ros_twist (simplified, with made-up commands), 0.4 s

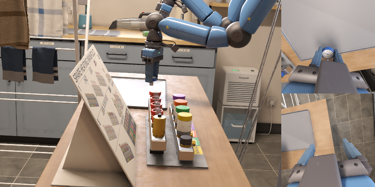R 518 -323 1093, 34 0 -94, 0 -100 0, 94. L 541 87 940, 1 0 -100, -45 -90 0, 38. Base. Camera 577 1770 1338, 0 -96 -27, -100 -2 5

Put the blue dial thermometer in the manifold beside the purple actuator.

right_twist: {linear: {x: 0.000, y: 0.000, z: 0.000}, angular: {x: 0.00, y: 0.00, z: 0.00}}
right_gripper: {position: 0.094}
left_twist: {linear: {x: -0.048, y: 0.168, z: 0.088}, angular: {x: 0.00, y: -0.01, z: 0.68}}
left_gripper: {position: 0.028}
cmd_vel: {linear: {x: 0.000, y: 0.000}, angular: {z: 0.000}}
